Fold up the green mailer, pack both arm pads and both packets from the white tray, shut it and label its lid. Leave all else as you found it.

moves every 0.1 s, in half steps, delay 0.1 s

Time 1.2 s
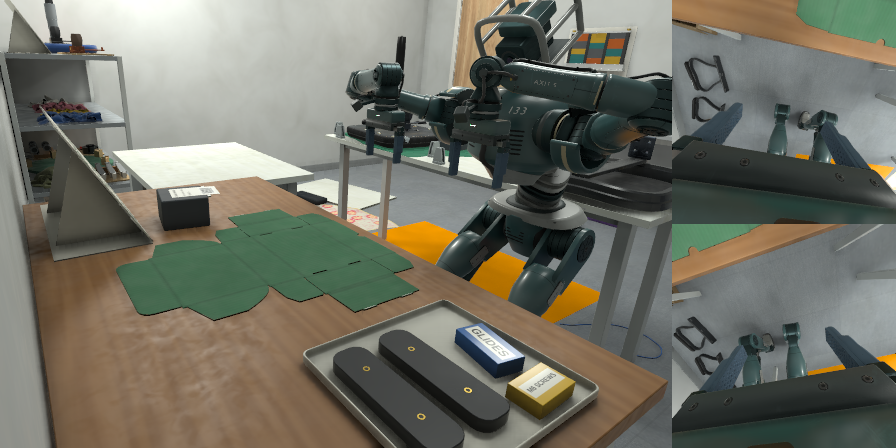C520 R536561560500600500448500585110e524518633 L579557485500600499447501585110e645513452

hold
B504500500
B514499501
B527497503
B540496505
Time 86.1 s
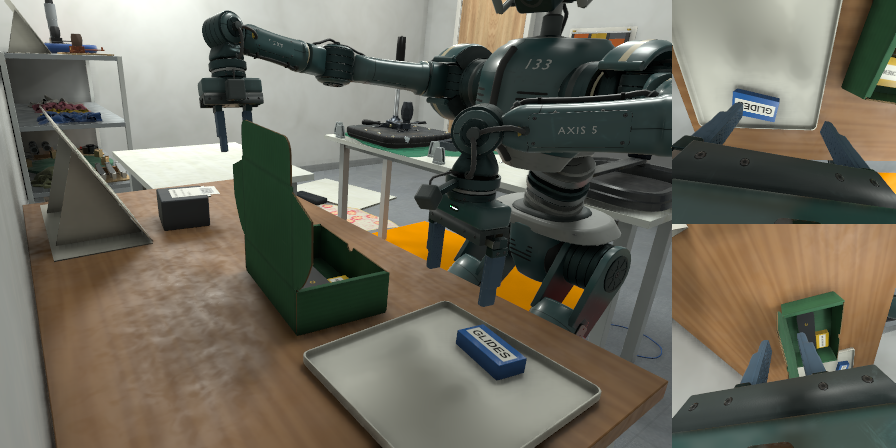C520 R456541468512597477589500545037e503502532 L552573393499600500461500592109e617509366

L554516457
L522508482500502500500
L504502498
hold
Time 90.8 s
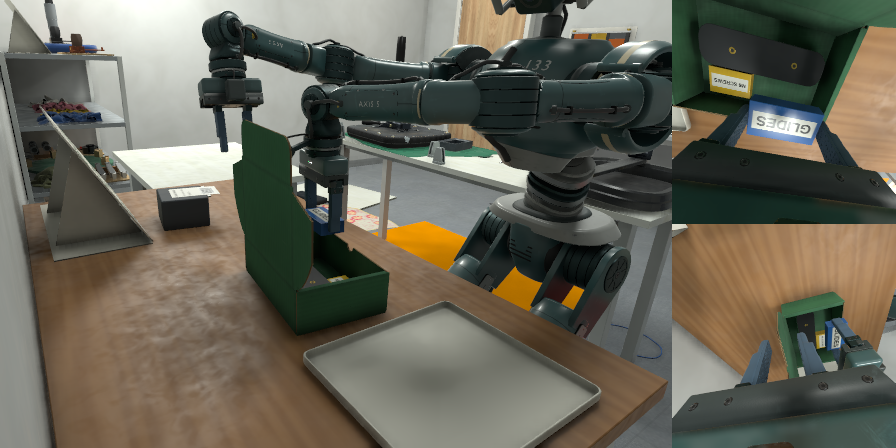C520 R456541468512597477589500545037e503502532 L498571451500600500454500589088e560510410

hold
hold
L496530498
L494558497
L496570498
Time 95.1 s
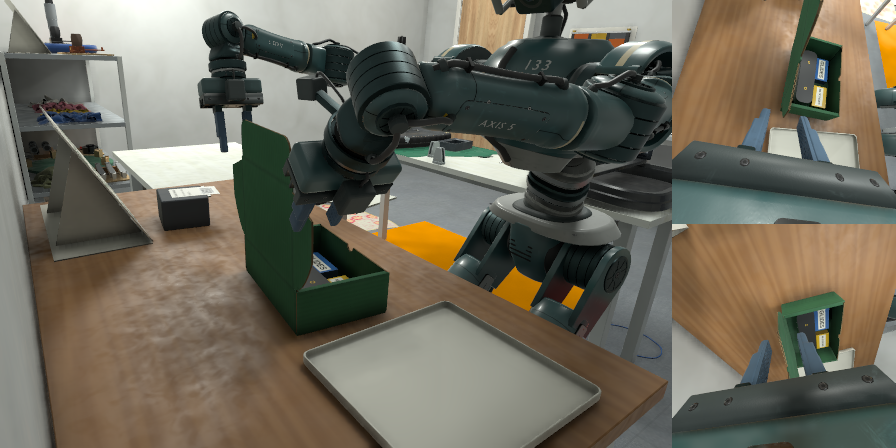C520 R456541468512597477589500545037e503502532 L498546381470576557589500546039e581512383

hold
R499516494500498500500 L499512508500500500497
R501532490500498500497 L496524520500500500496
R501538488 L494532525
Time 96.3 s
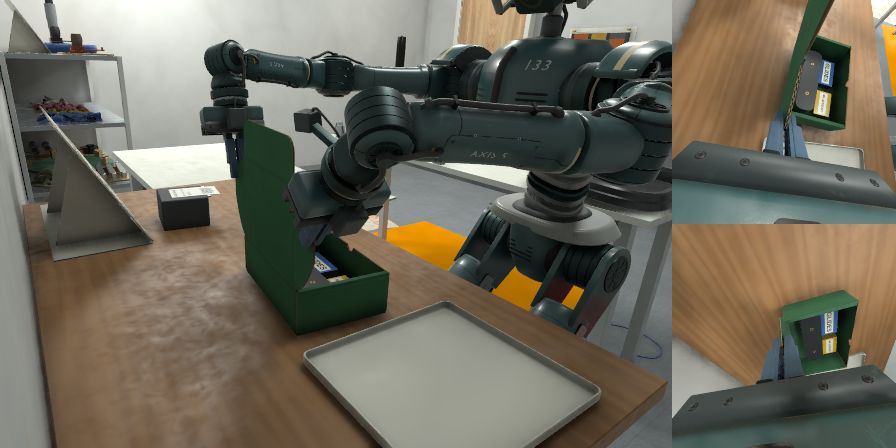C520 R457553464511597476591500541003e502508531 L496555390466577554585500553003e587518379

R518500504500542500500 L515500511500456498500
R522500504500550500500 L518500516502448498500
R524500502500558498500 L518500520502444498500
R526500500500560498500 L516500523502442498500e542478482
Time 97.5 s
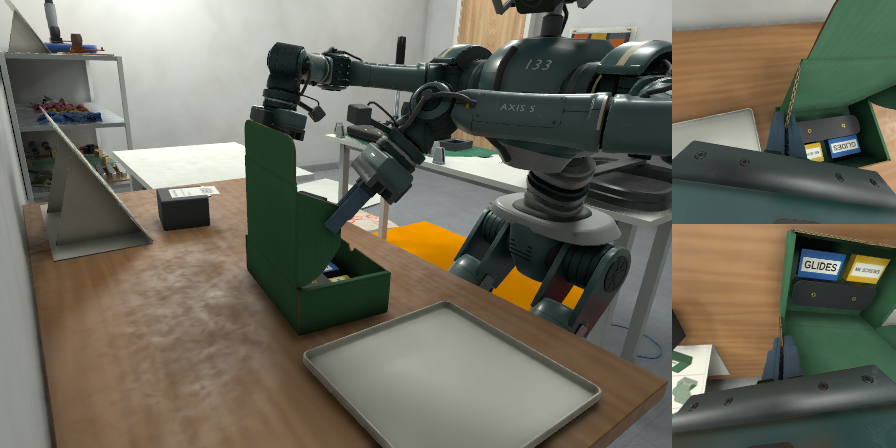C520 R471553462481596482569500427002e501505543 L502555403436576485479501598002e600512371

R512502483500548500500 L492506523502452500500
R517508492493530511500 L502512520497472508500
R523514506488510521500 L516518517492492521500e502514500
R525518512486500523500 L521522514490500525500
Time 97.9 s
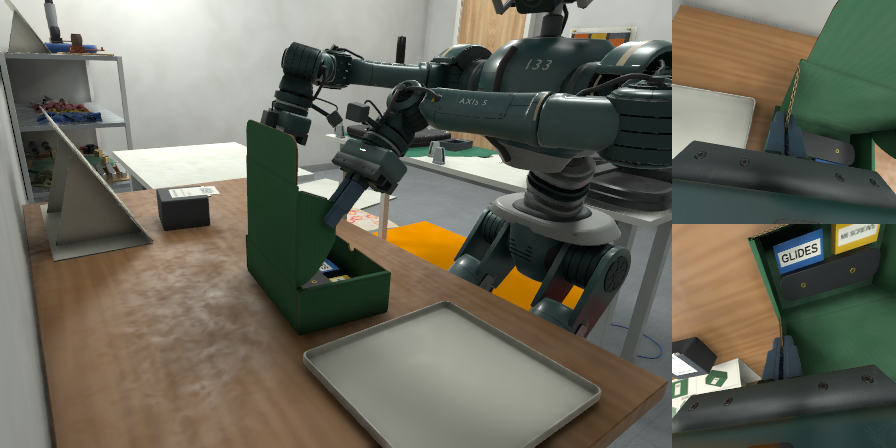C520 R474553459472595488540500408002e502504539 L501555407442573463447501585002e589514377

R523518512486498523500 L519522512490500523500
R523522510486498523500 L517526512488500523500
R523524510486498523500 L517526510488500523500
R521524510486498523500 L517528510488502523500
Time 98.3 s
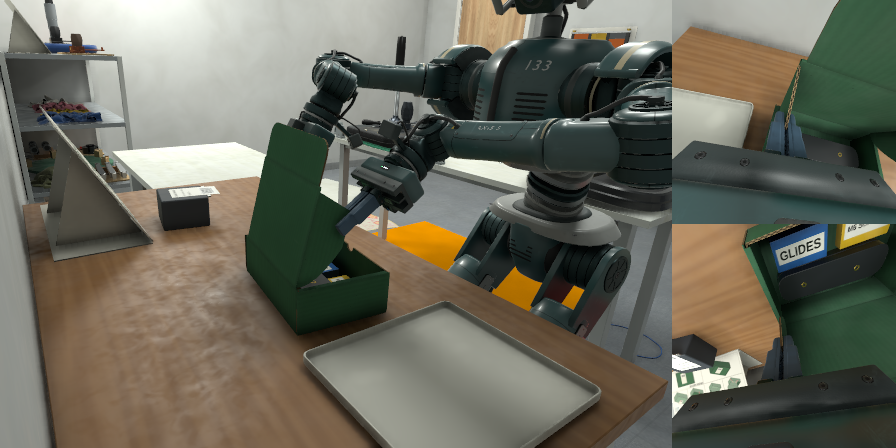C520 R478556461455587479540499408002e501507548 L505558409430557457447499585002e591519376

R521526510488496523500e500516522 L517530508488504523500
R517528512490492525500e502518520 L516530504486508523500e508520501
R515526511492488523500e502522520 L516530502486510519500e516522496
R511518507497490512500 L510520501491508509500e514522499
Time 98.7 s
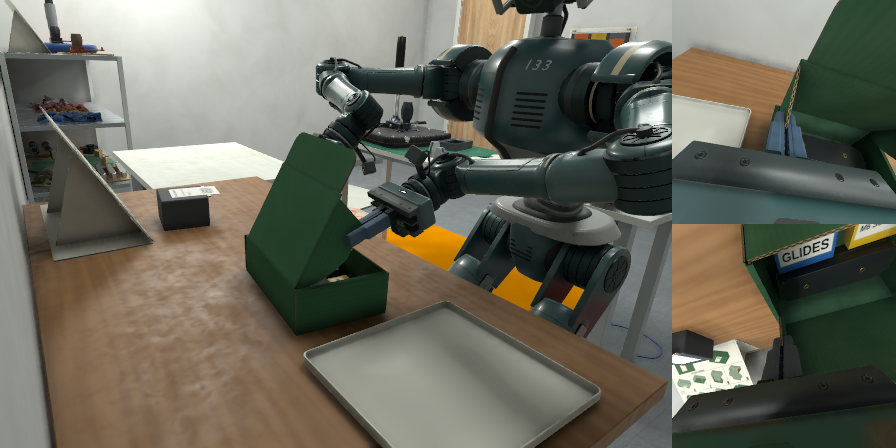C520 R483562464436570469543499410002e502511553 L509563411418533453450498587002e593525376

R506508501500496502500
hold
L500508500
R502504498502498496514
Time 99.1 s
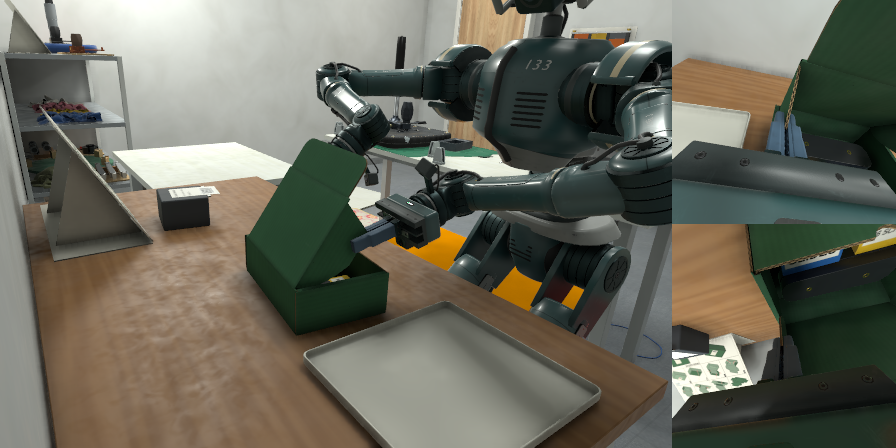C520 R484564465432564465546500411002e502513554 L511565411415526455453500588002e595528376

hold
hold
hold
R500496504500500500507
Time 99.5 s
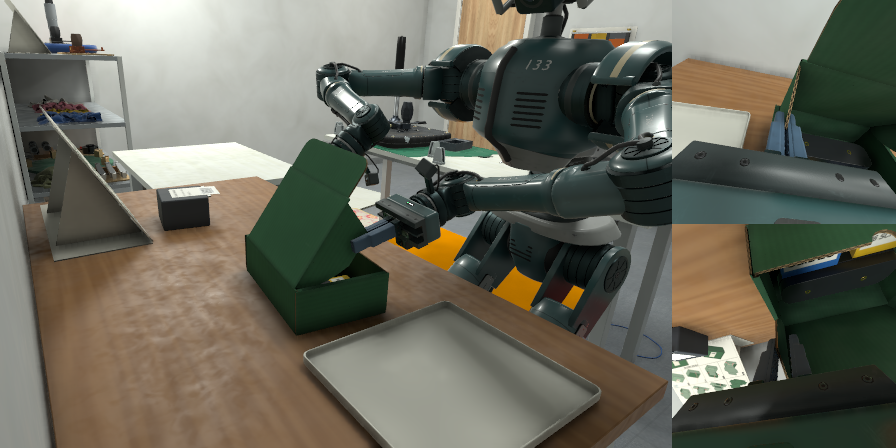C520 R484564464433566465546500411016e502513554 L511565411415526455453500588002e595528376

R515482513500498500500
R530466521504494502504
R531454531510490501500
R522444540518484500500
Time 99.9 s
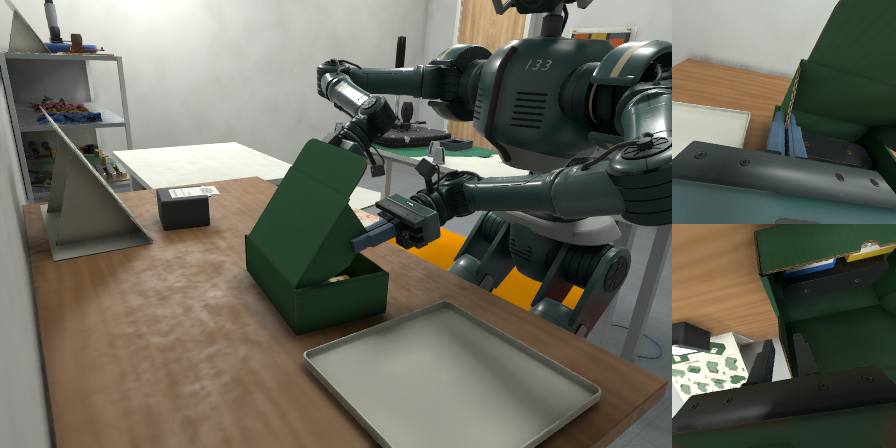C520 R489559468434566464549503413027e502511557 L511565411415526455453500588002e595528376

R507436552528476497500
R497430557536468497505e524436562
R492426545542460498500
R491426527546454498509
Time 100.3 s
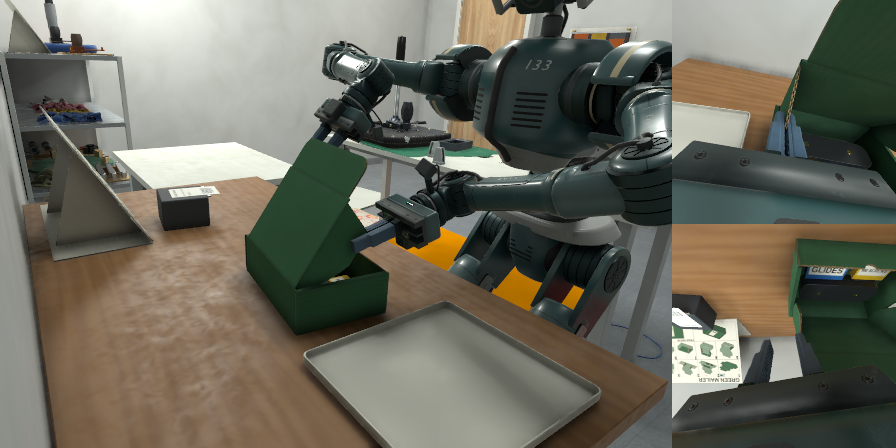C520 R490544479442575467566519427032e506500568 L511565411415526455453500588002e595528376

R488432499544450498500
R490438475542446498509
R492444459540446498500
R491450449538444498505
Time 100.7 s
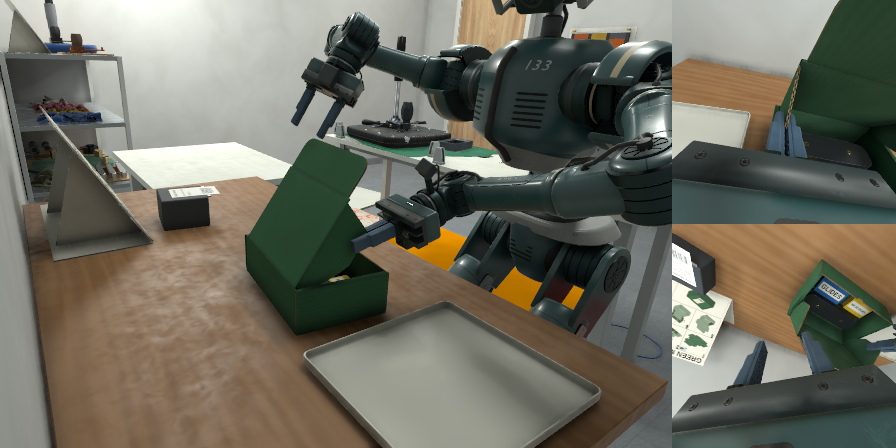C520 R488530477455585474587536467050e508489567 L511565411415526455453500588002e595528376

R488468435536444501500
R486486421532446501500
R485506409526452502500
R487520407520456502500e503498399
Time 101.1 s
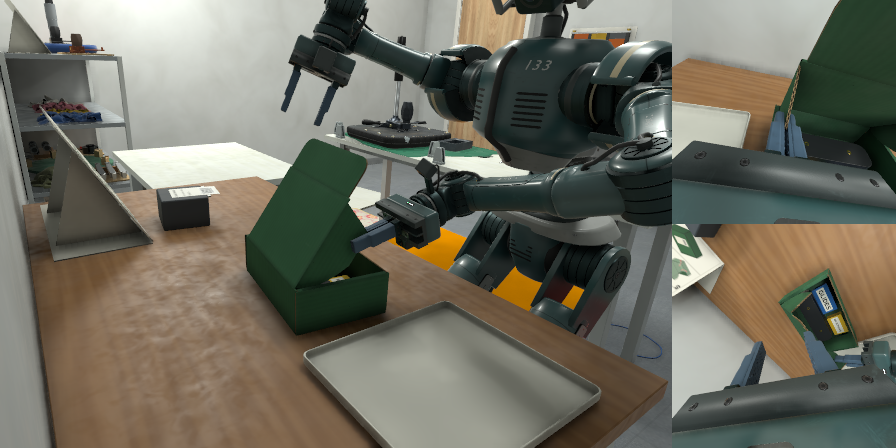C520 R486524462465592481592538513055e506483549 L511565411415526455453500588002e595528376

R492530412518460500500
R499532428514466501500
R515532464508480501500
R526530500502492502500
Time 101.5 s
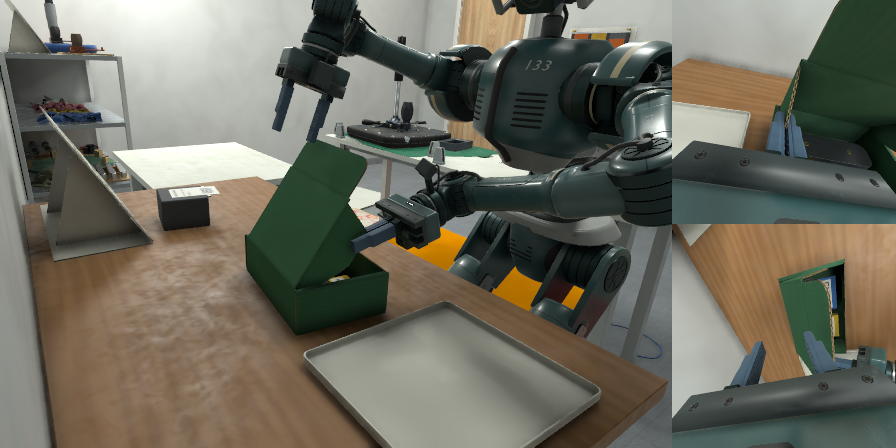C520 R485530445470594484584534542055e507485529 L511565411415526455453500588002e595528376

R527530513502498498500
R521528514503500492500
R517530510505500489500
R515534509507500489500
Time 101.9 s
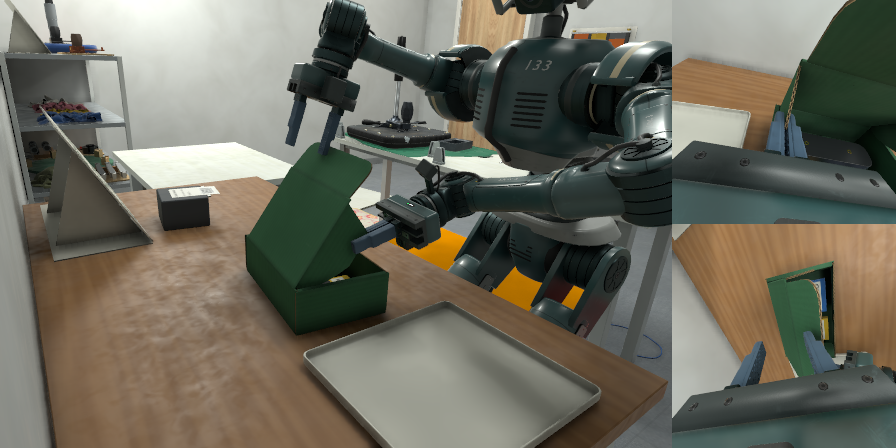C520 R490535447474595485584530545054e506487529 L511566412415526455453500588002e595528376

R511538507507500489500
R506540503505500491500 L498500498502500498500
R502542502505500491497
R500542502505502491489
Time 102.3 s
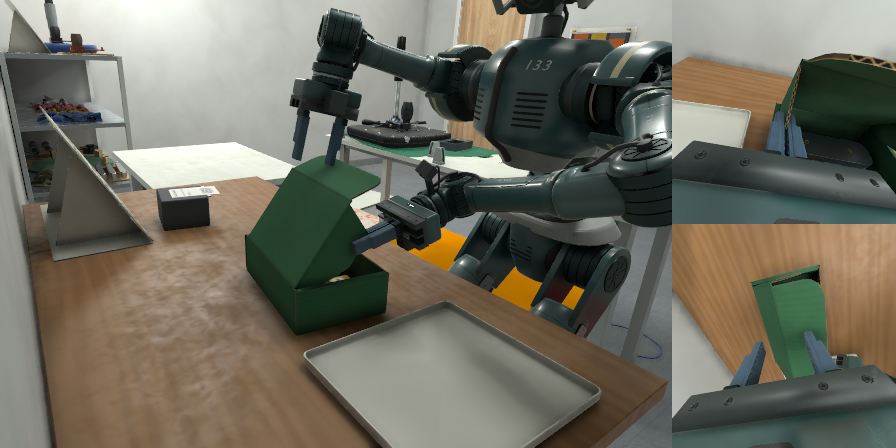C520 R493542448481598490586521546055e506489528 L511566412415527455453500588002e595529376

R498542500505502491500
R496540498503500494500
R491536495
R485534491498500502490
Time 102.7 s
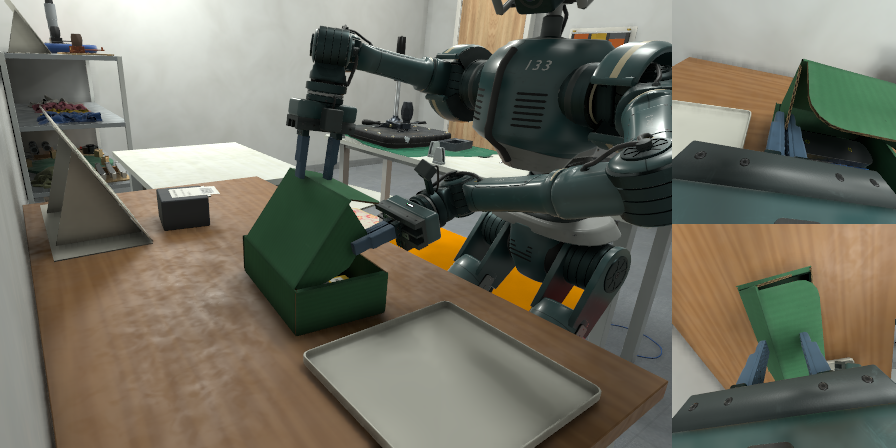C520 R493549448488599494587514547045e505494526 L511566411415527454453501588002e595528376

R481532490495500507500
R479532490493502511500
R483528494495502509500
R492516497498500504497
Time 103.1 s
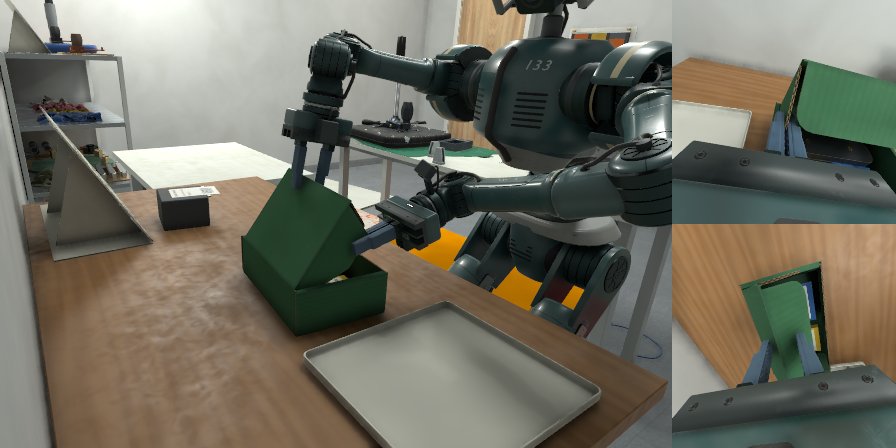C520 R490553447483598491587519546035e505496526 L511566411415527454453501588002e595529376

hold
hold
hold
L498500502502502500514
hold
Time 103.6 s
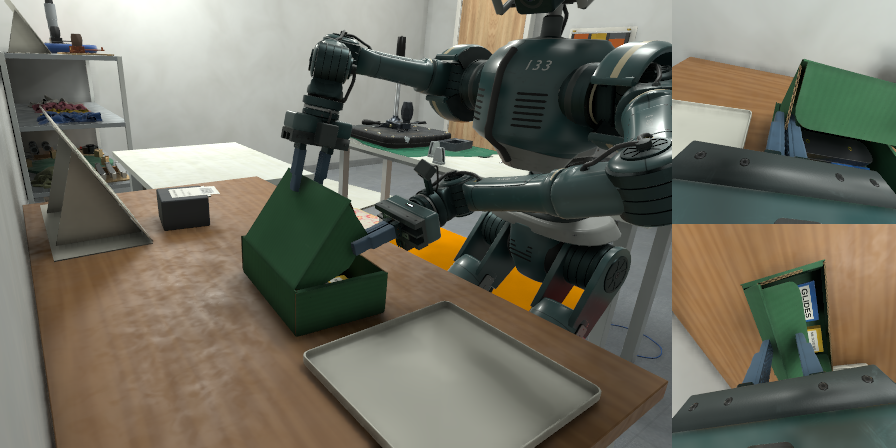C520 R490554446481598490586521546033e505496526 L511566411416527454452501588002e595528376

hold
hold
L510506503
L527512513
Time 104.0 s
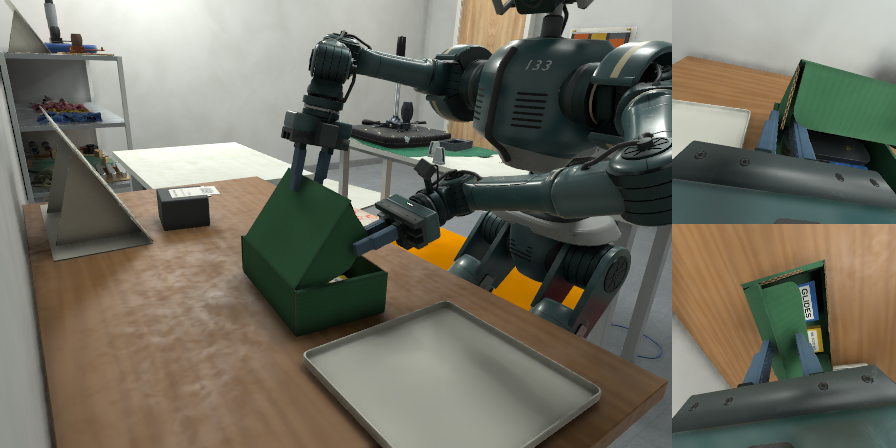C520 R490554446481598490586521546033e505496526 L511566412415528455453500588016e595528376

L538516519
L540516520e504512502
L540510500e517502492
L539500462e548486473
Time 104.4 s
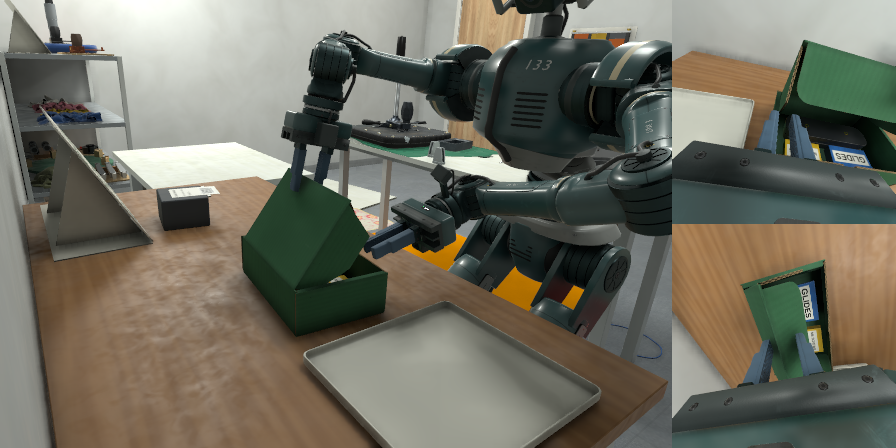C520 R490554446481598490586521546033e505496526 L519569416415528455454500589016e596531376

L534492433504498498507e573470461
L529484425511496493500e581458462
R500514502497500506500 L521478426523494484517e579446468
R505526506490502519500 L512472431534490475500
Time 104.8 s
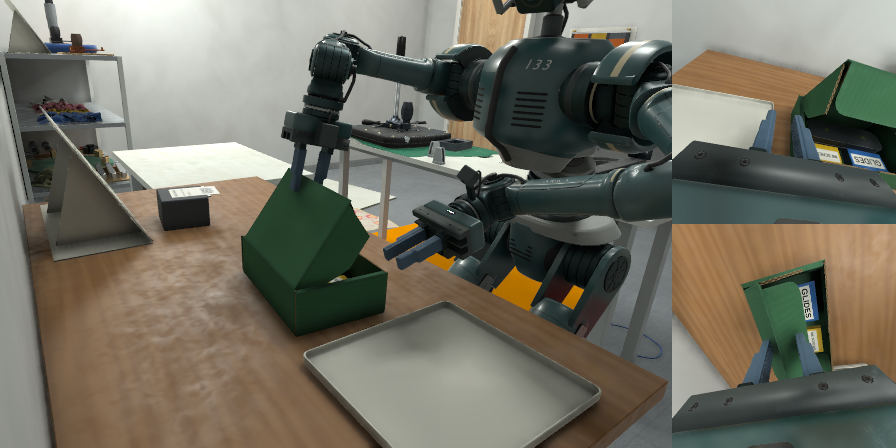C520 R490554446481598490586522546033e505496526 L527567402417534455451497587028e610525369

R511536509486502525503 L506466435543486470523
R513540511487500527500 L504464439545486468500
R515540511486500525500 L504472455536490475500
R517538510486500525500 L502486482519496486500
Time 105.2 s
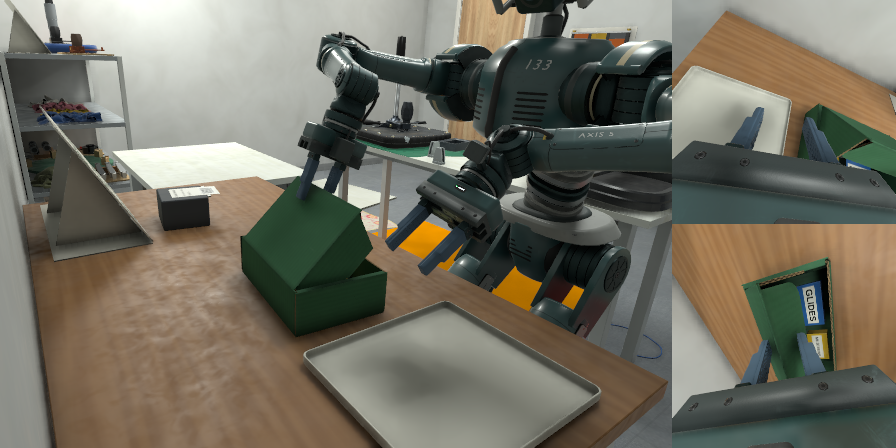C520 R493560448463591481580542543037e504496531 L528559388432563463441482579055e624513365

R517538510486500523500
R515540509486500523500
R513540509488500523500e499518492
R513540509488502521500
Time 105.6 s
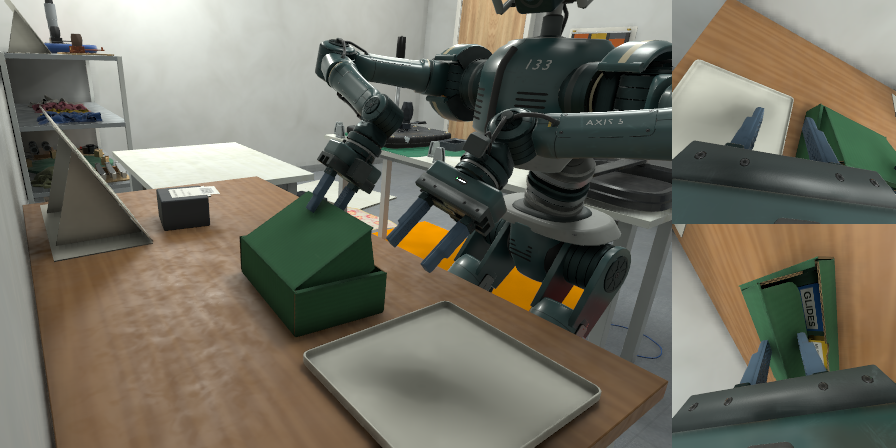C520 R496567450446579472570561538038e503500533 L528558387434567466440481578055e626510365

R511532507495500509504
R509520505507500485500
R506508503515500470505
R504504504517502466500
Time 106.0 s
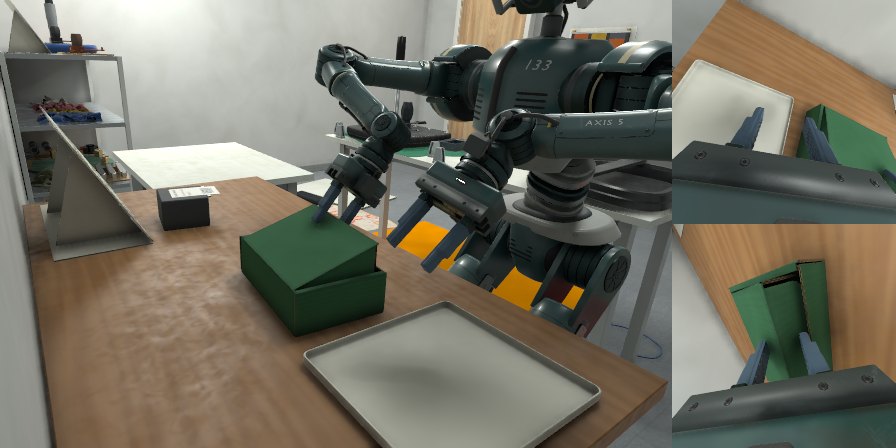C520 R499572451447580472570560538045e503502532 L528558387434567465440481577055e626510365

R504506504517500466500 L498502498
R506506503519500466500
R506506503519500466505 L500500500
R508510503517500468500
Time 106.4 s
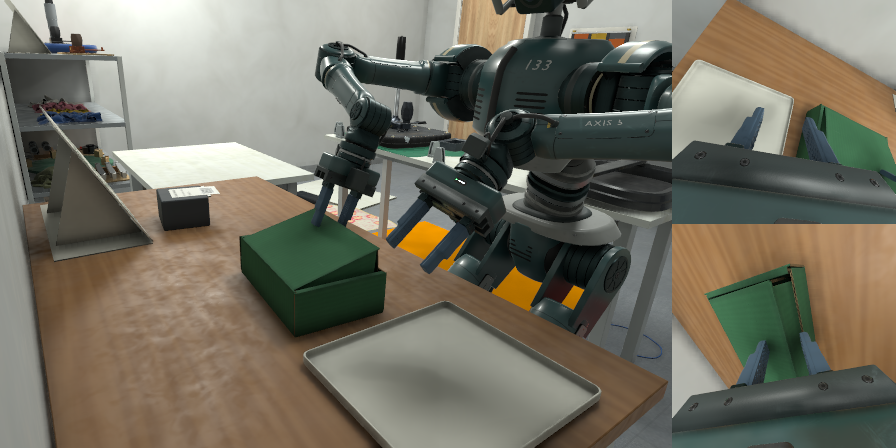C520 R500573452468593484583536544048e503501532 L528558387434567465440481577055e626511365

R506512503515500470503
R508512503515500470500
R508514503515500470507
R511522505517500470500
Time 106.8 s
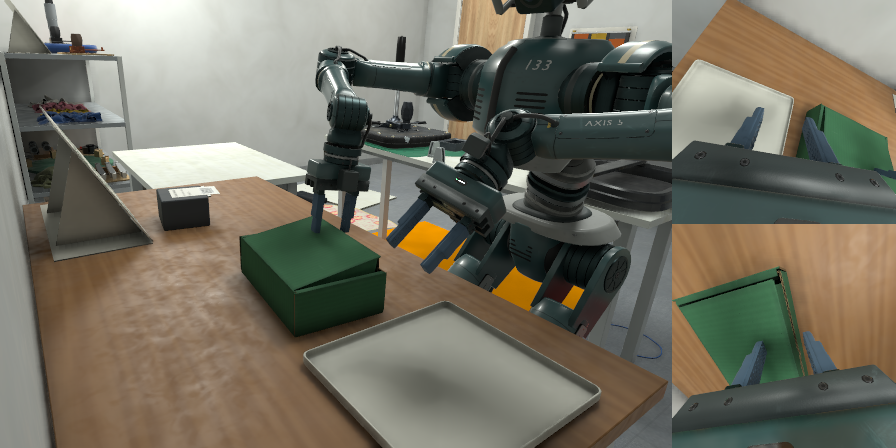C520 R502575453490599495588511546057e503504529 L528558387434567465440481577055e626511365

R506524503514500477500
R504522502509500485500
R502516502503500492500
hold
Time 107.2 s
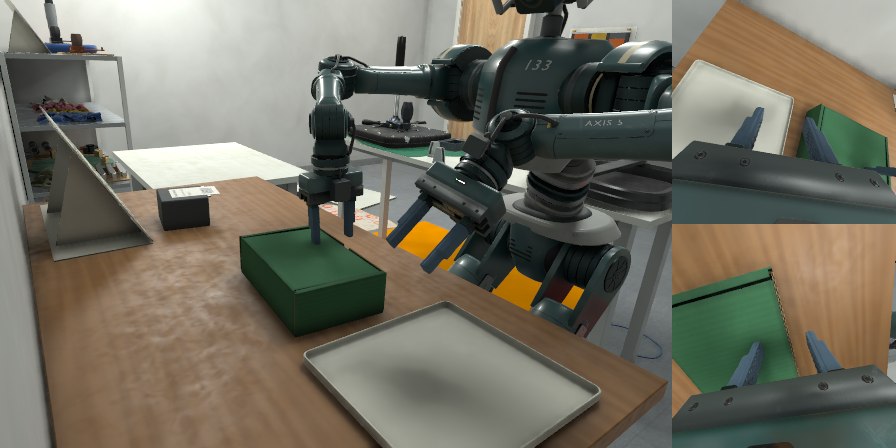C520 R502579453505600503588494547059e504509525 L528558387434567465440481577055e626510365

hold
hold
hold
R496486500495498511500
R490464499488496521500
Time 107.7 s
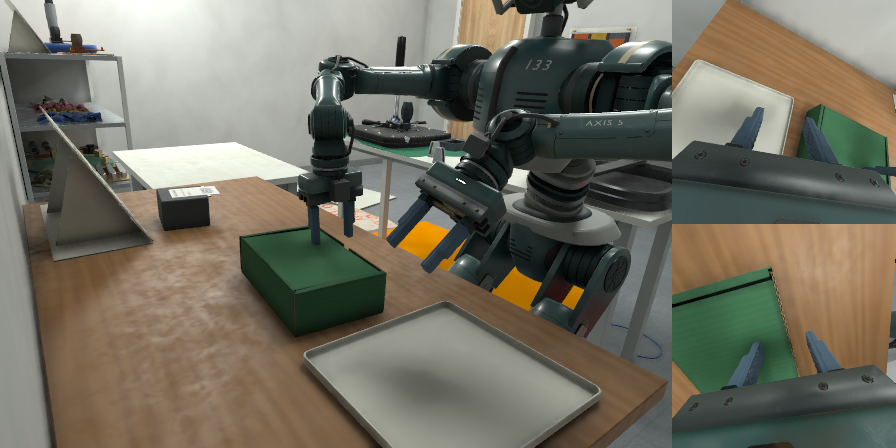C520 R502579453504600502588495547059e504509525 L528558387434567465440481577055e626511365

R485446495485496528500
R484448502484502524497
R469468529478522498500e491484573
R454488561469540473495
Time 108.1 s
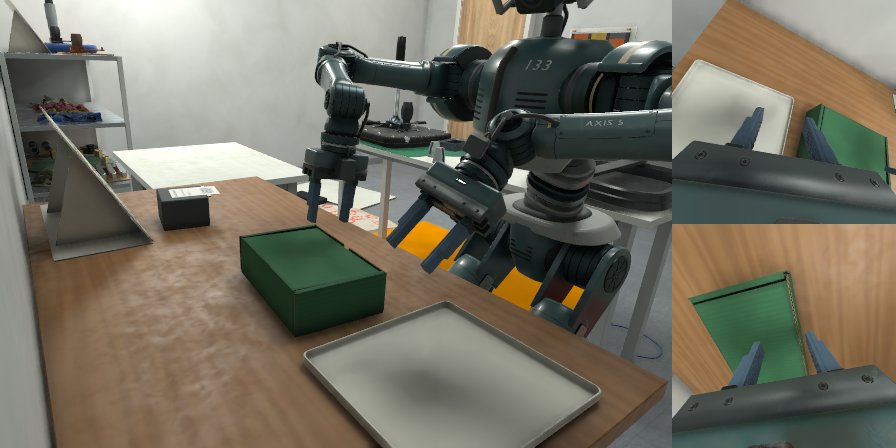C520 R499569454488599490588515546056e503502530 L528558387434567465440481577055e626511365

R447496575464550461500
R447496577464552457500
R447494575464552457500
R445494574464552459495
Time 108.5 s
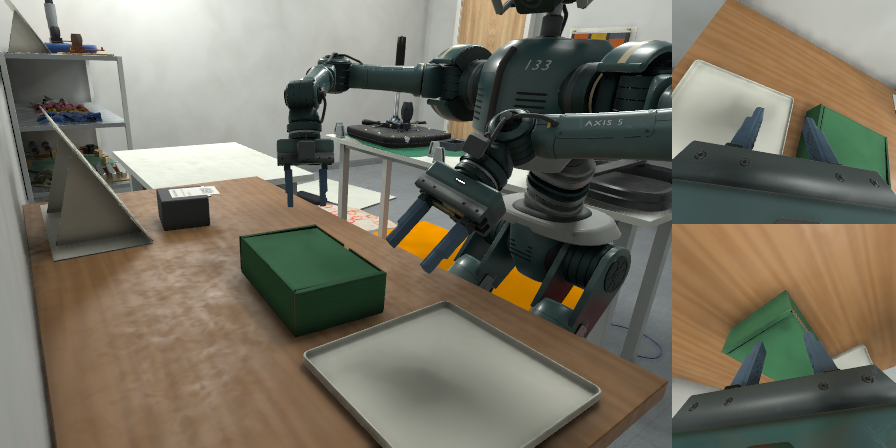C520 R488568470507593465600495508054e502507557 L528558387434567466440481578055e626510365

R443492574464550459500
R441492574464550459500
R439492574464552459500
R437490576464552459495
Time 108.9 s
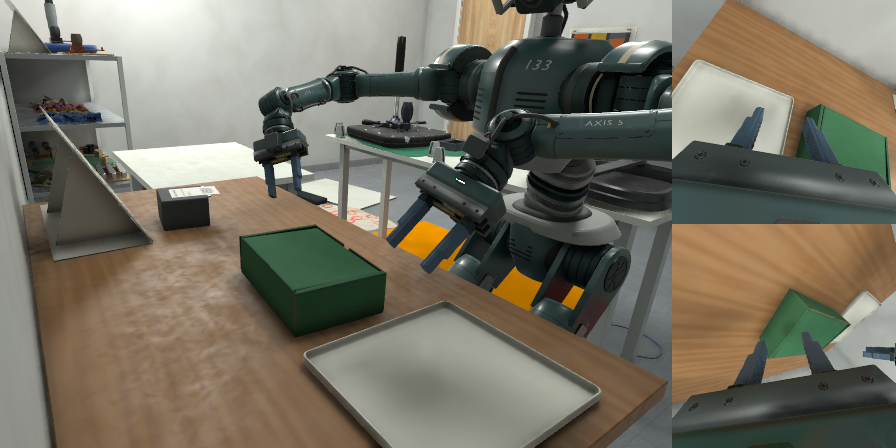C520 R476566487514576437590463476049e510515579 L528558387434567466440481578055e626510365

R437490576464550461500e537512555
R437490576464550461497
R435490578464552459500
R433490581464552457500
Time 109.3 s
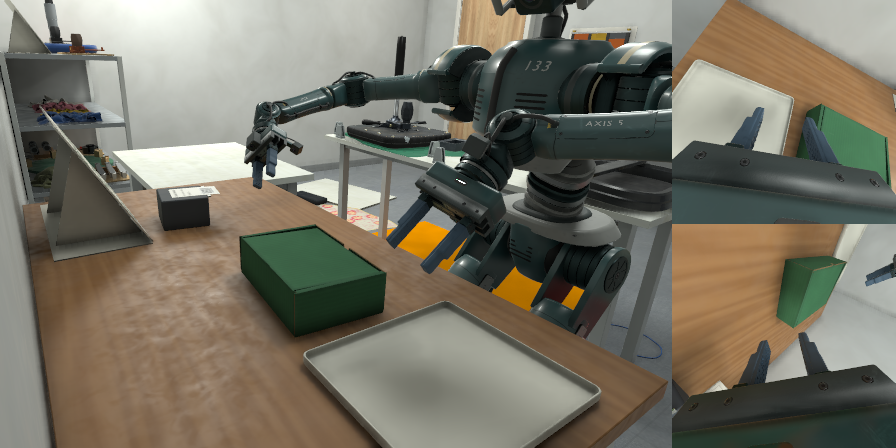C520 R462564504504552415561431461041e518519592 L528558387434567465440481577055e626511365

R431490581464550459500
R431490581464550459495
R432492583464552459500
R432494585464552459497
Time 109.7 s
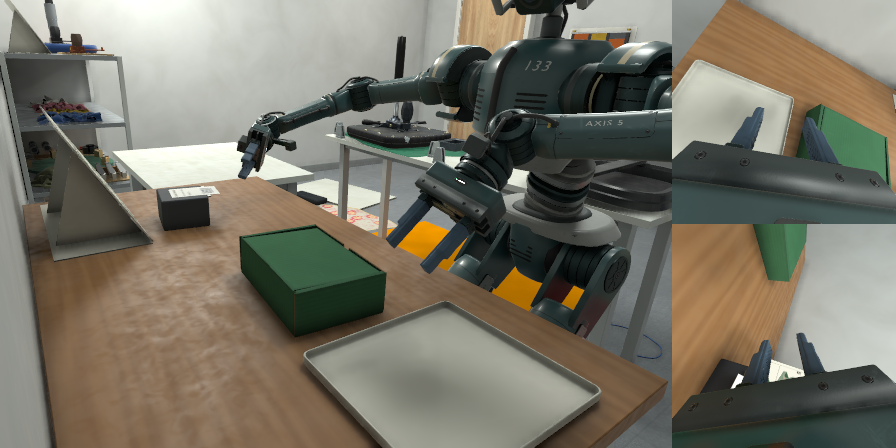C520 R447562522482529406521408468036e523522597 L528558387434567465440481578055e626511365

R432494585466550461500
R437494578469546465500
R461496550480530478500
R484500520491512491500
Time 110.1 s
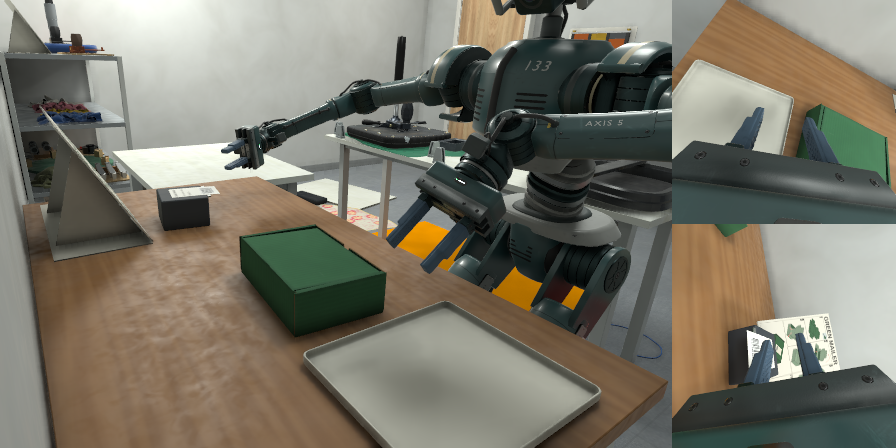C520 R434560539455515412487401490033e526524600 L528558387434567465440481577055e626511365

hold
hold
hold
R498524500
R492550503500502502500
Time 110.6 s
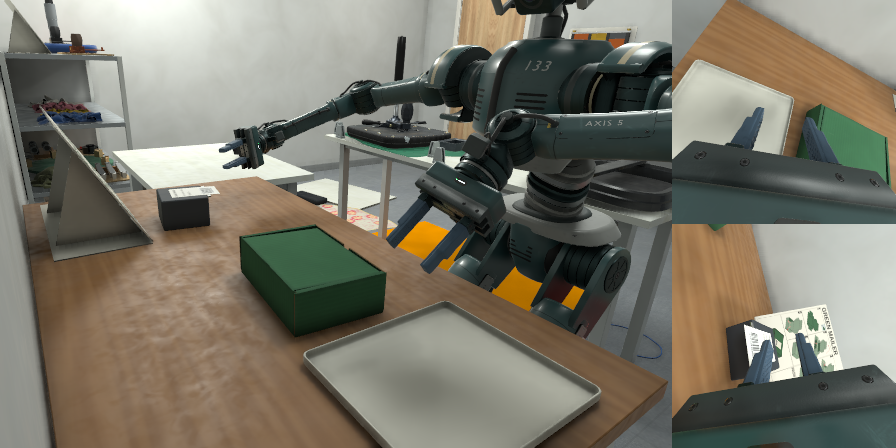C520 R433560540453514413485401493033e527524600 L528558387434567465440481577055e626511365

R490562505498502504500e483530471
R490558505498502504500
R488550497498502502500
R487542489500502502500
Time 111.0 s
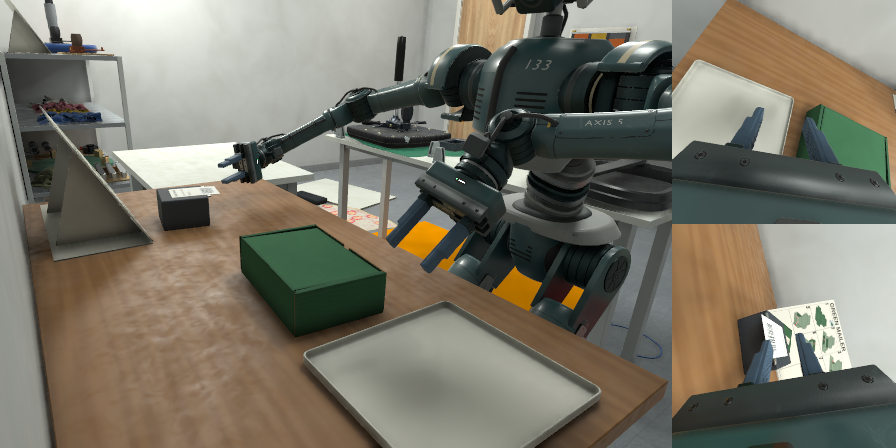C520 R431572541452512413487401494033e523530594 L528558387434567465440481577055e626510365

R486524481
R486510475
R483504473
R486504477
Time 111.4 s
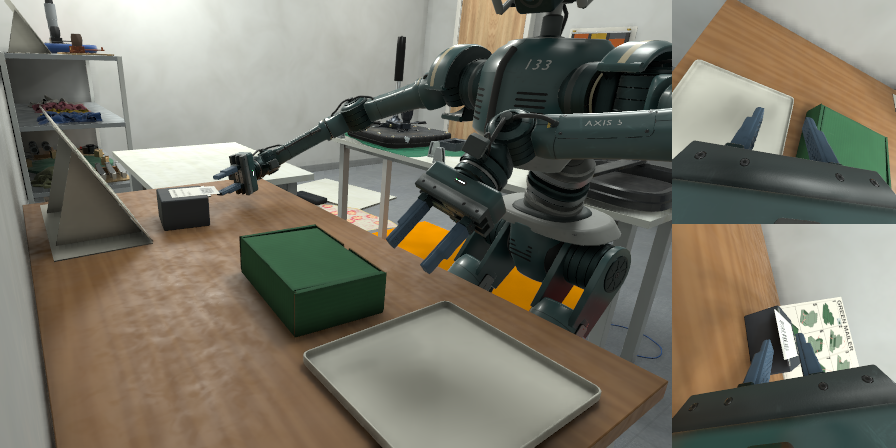C520 R428578538451511413488401494033e520536588 L528558387434567465440481577055e626510365

R491502485
hold
hold
R500500500500500500467
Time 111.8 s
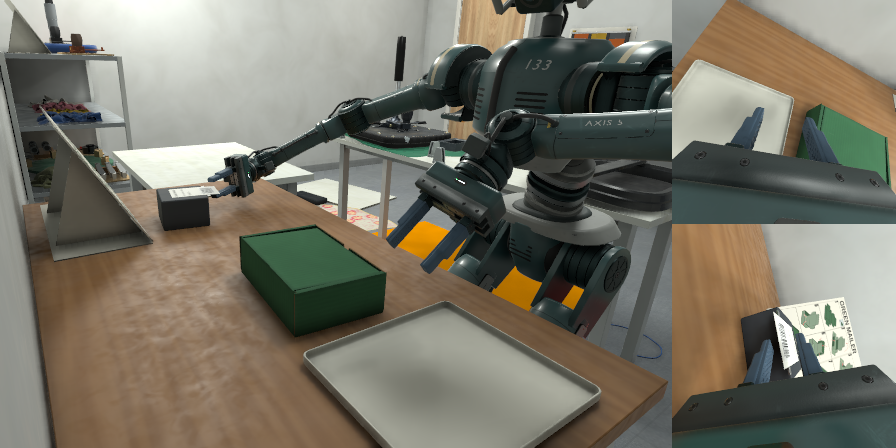C520 R426578534451512414488401494033e519537585 L528558387434567465440481577055e626510365

hold
hold
hold
hold
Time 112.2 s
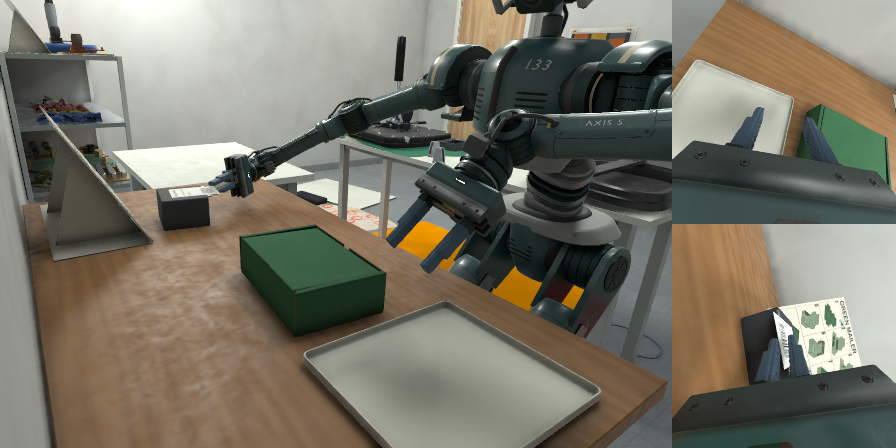C520 R426578534451512414488401494009e519537585 L528558387434567465440481577055e626510365

hold
hold
hold
R502490502
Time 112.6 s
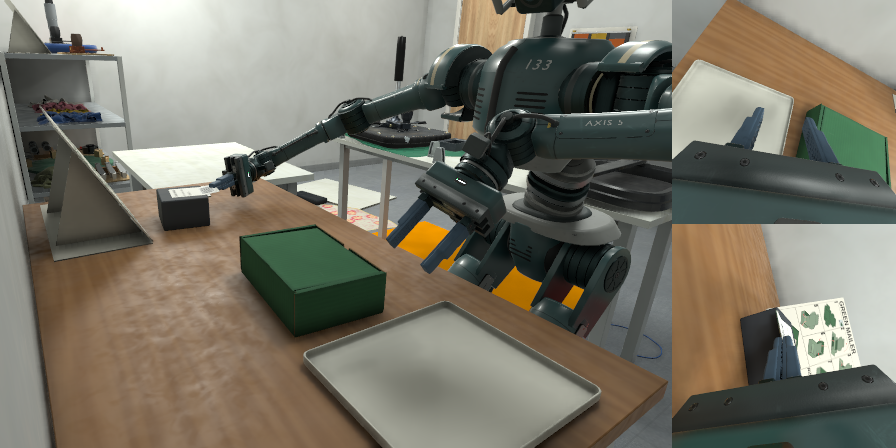C520 R426578534451511414488401494000e519537585 L528558387434567465440481577055e626510365

R502478502
R502470502
R502468502
R502458500
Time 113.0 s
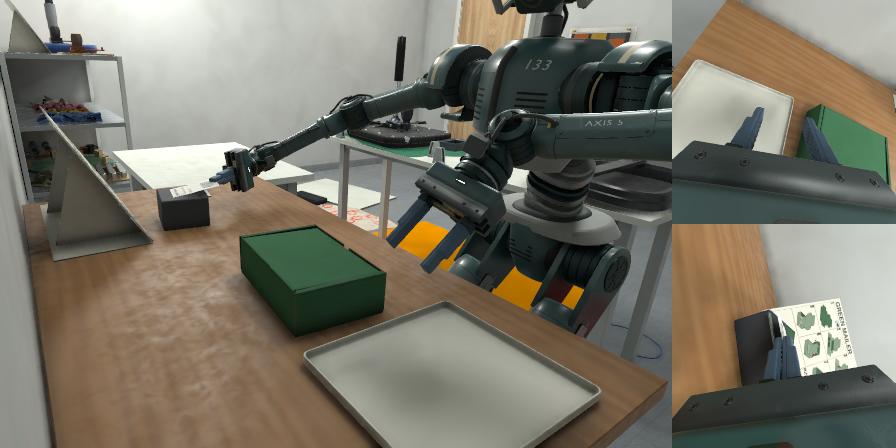C520 R426573535451512414488401494000e520534588 L528558387434567465440481577055e626510365

R502446502
R504438504
R506436503
R506438501
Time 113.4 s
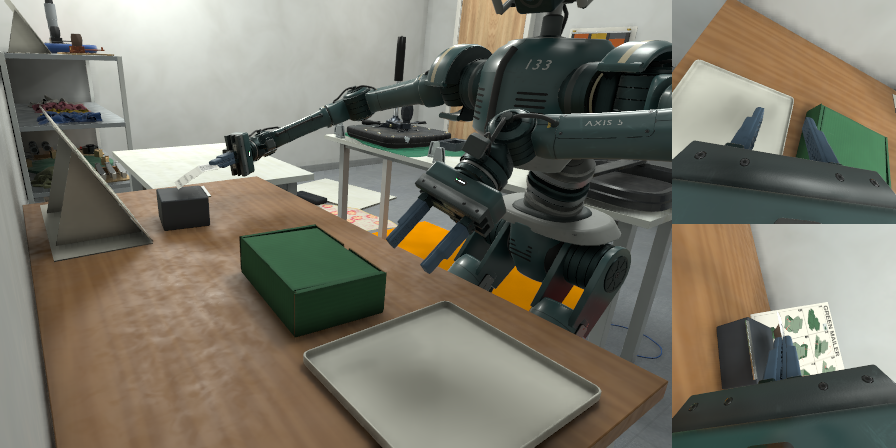C520 R427562535451512414488401494000e522528593 L528558387434567465440481577055e626510365

R504442502
R502464502
R502488502
hold
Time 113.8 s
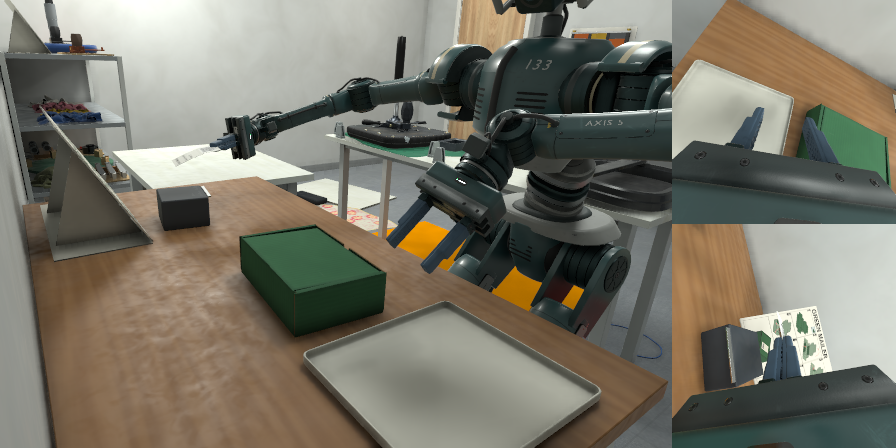C520 R428552535451512414488401494000e524523598 L528558387434567465440481577055e626510365

hold
R500500498
R499502492
R504508474
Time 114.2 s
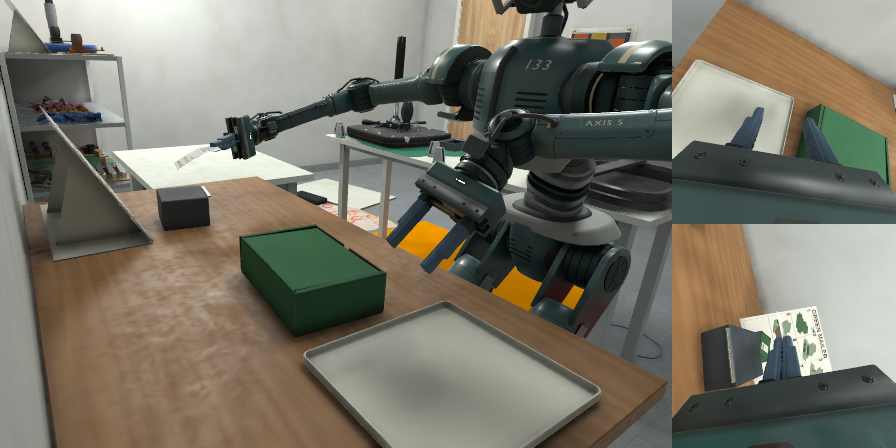C520 R428552535451512414488401494000e524523598 L528558387434567465440481577055e626510365

R507518447500498498500
R513524420502496496500e486508481
R522528395502496496500e484508477
R533528378502496496500
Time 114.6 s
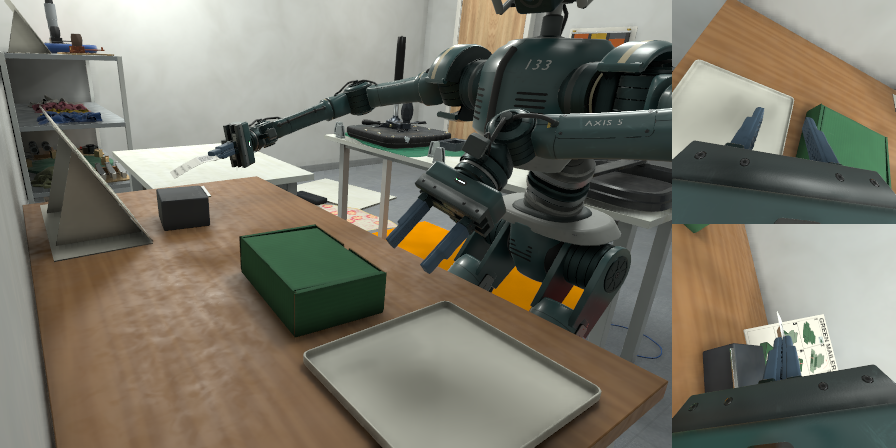C520 R429555524453513413486401493000e522524595 L528558387434567465440481577055e626510365

R545528365503496494500
R559526356505496493500
R575520354505496493500e486538463
R585512361503496494500e490544463
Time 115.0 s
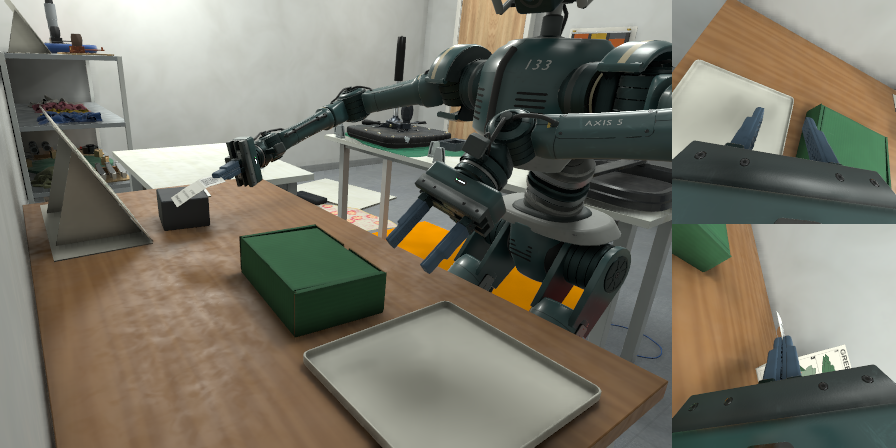C520 R440562491456517412482402490000e518529588 L528558387434567465440481577055e626510365

R589504377503498494500e486528463
R590498393503500494500
R586492411504500496500e475480466
R580492430504498496500e471464467
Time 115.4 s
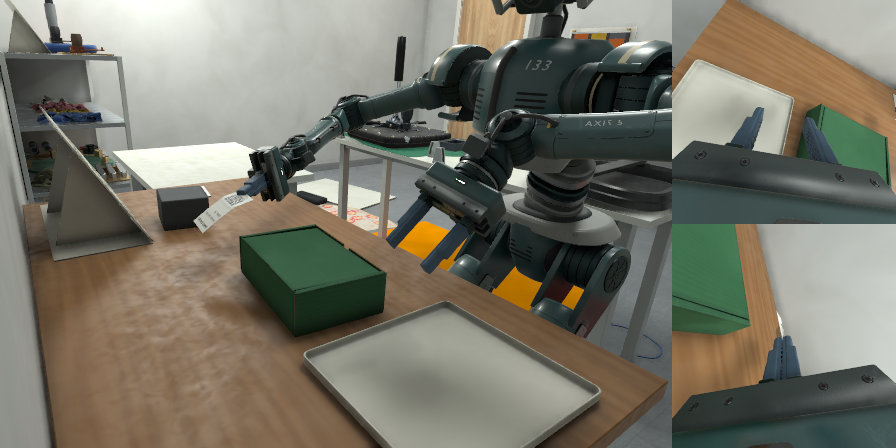C520 R460563465458522412477403487000e515535580 L528558387434567465440481577055e626511365

R571490445502498496500e471454469
R570490455502498496500e473452464
R571488461502500496500e477454466
R571488465503500494500e478454464
